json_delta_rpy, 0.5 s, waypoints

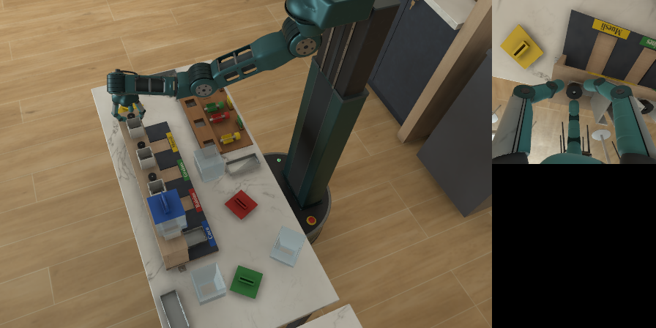R 617 -195 160, 0 0 -100, 24 97 0, 37, tips 0 -27 152, 24 14 153, -23 13 153. Base. Camera 667 850 1347, -26 -49 -83, -92 38 6

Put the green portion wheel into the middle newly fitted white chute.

{"arm": {"position": {"x": -39.1, "y": -8.3, "z": 25.8}, "rotation": {"roll": 1.5, "pitch": -0.4, "yaw": 7.7}, "grip": 0.32, "thumb": {"thumb_x": 0.0, "thumb_y": -4.7, "thumb_z": -0.1}, "index": {"index_x": 4.4, "index_y": 2.7, "index_z": -0.2}, "middle": {"middle_x": -4.3, "middle_y": 2.6, "middle_z": 0.0}}}
